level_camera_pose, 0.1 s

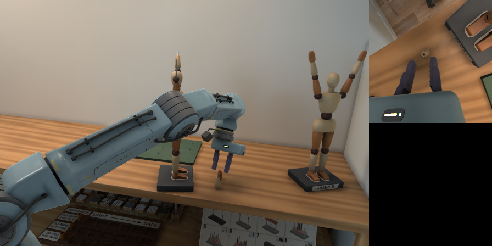R 113 469 885, -21 90 -38, -87 0 49, 30. Camera 541, 1 34 94, 100 -2 0
R528617471479590462413500549030

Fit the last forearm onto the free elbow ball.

R528619471
